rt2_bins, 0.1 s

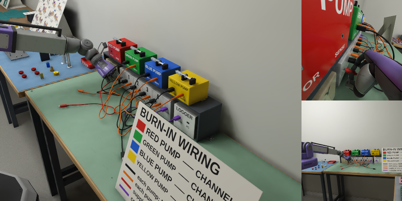R 813 112 849, 46 9 -88, 38 -92 11, 0, tips 18 36 104, 19 56 102, 7 32 71, -8 29 64, -17 30 57. Base. Camera 730 -1240 1530, 15 85 -51, 98 -18 -1

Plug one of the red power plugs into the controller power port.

0 129 129 129 129 126 128 255 128 128 128 127 129 129 128 128 128 128 128 128 128 128 128 128 128 128
